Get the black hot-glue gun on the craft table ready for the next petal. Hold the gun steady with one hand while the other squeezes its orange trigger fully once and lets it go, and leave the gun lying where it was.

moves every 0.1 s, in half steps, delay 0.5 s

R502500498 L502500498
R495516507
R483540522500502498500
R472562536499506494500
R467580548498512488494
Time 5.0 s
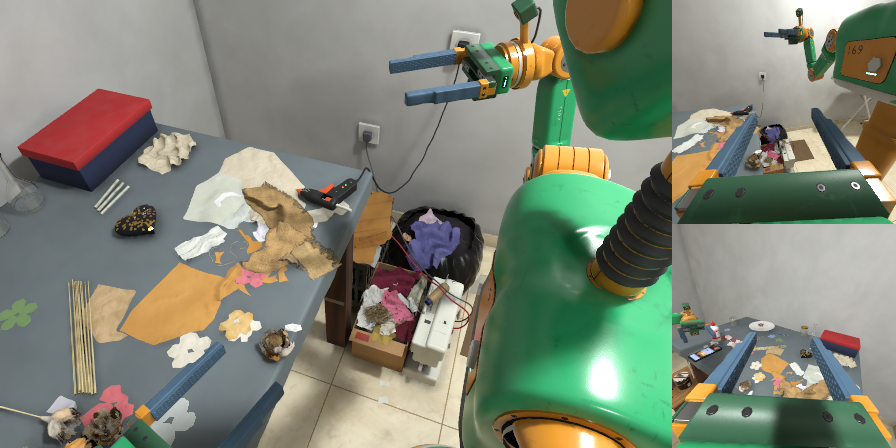C548 R522582390401507485485502599080e587624380 L477620303559507581581489442080e489606239

R461590555497518481500
R461596557498522475497
R463596557498524473500
R465596557498526471497
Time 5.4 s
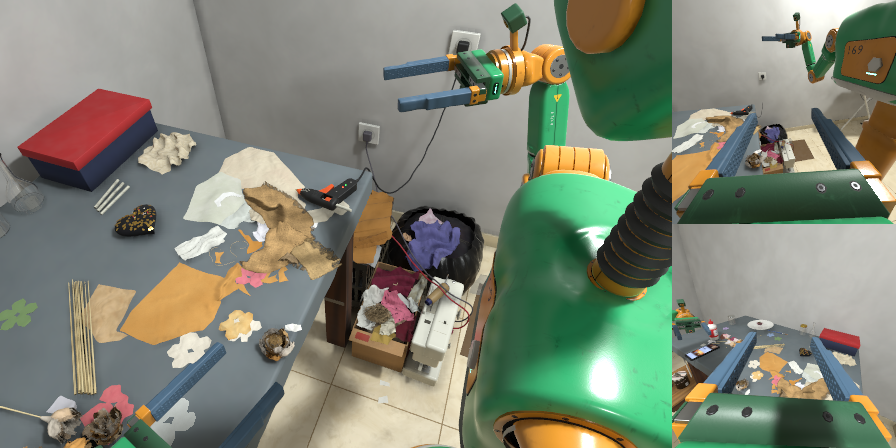C548 R519588392401508485485502599080e586626379 L477620303559507581581489442080e489606239

R465596557496528471500
R465598556496528471496
R465598556496528471500
R468596554498528469497e472502510
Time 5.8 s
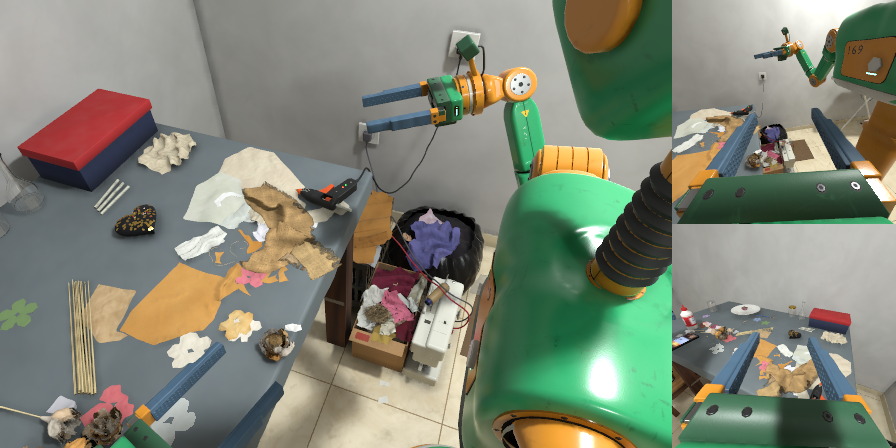C548 R511606404402521496498505600071e585630374 L477620303558507581581489442080e489606239

R470592552498528469500e464502513
R472590550496528471500e457500514
R475586547496528471500e454498513
R478582541496528471500e448498510
